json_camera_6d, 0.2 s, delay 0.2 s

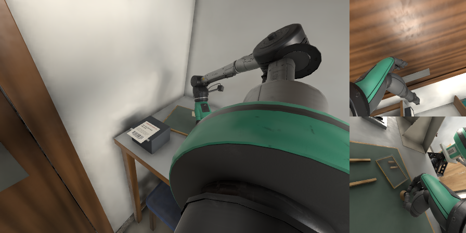R 131 65 674, -10 79 61, 26 61 -74, 1, tips 18 35 105, 18 59 107, 6 43 69, -10 41 61, -22 40 56. L -394 251 24, 30 -79 53, 95 18 -27, 96, tips 15 12 123, 21 -106 124, 4 -106 125, -13 -107 122, -28 -104 102. Base. Head -60 33. Camera 1351, 8 -81 -58
{"right": {"position": [0.131, 0.065, 0.674], "rotation": [0.959, -0.085, 0.270, 0.264, 0.613, -0.745], "gripper": 0.001, "thumb": [0.018, 0.035, 0.105], "index": [0.018, 0.059, 0.107], "middle": [0.006, 0.043, 0.069], "ring": [-0.010, 0.041, 0.061], "little": [-0.022, 0.040, 0.056]}, "left": {"position": [-0.394, 0.251, 0.024], "rotation": [-0.114, -0.580, -0.807, 0.947, 0.183, -0.265], "gripper": 0.096, "thumb": [0.015, 0.012, 0.123], "index": [0.021, -0.106, 0.124], "middle": [0.004, -0.106, 0.125], "ring": [-0.013, -0.107, 0.122], "little": [-0.028, -0.104, 0.102]}, "base": [0.000, 0.000, 0.000], "head": [-1.048, 0.575]}

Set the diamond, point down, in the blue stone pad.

{"right": {"position": [0.134, 0.037, 0.655], "rotation": [0.959, -0.086, 0.271, 0.265, 0.612, -0.745], "gripper": 0.000, "thumb": [0.018, 0.040, 0.104], "index": [0.019, 0.053, 0.105], "middle": [0.006, 0.044, 0.067], "ring": [-0.010, 0.042, 0.059], "little": [-0.021, 0.040, 0.055]}, "left": {"position": [-0.394, 0.251, 0.024], "rotation": [-0.114, -0.580, -0.807, 0.947, 0.183, -0.265], "gripper": 0.096, "thumb": [0.015, 0.012, 0.123], "index": [0.021, -0.106, 0.124], "middle": [0.004, -0.106, 0.125], "ring": [-0.013, -0.107, 0.122], "little": [-0.028, -0.104, 0.102]}, "base": [0.000, 0.000, 0.000], "head": [-1.045, 0.575]}
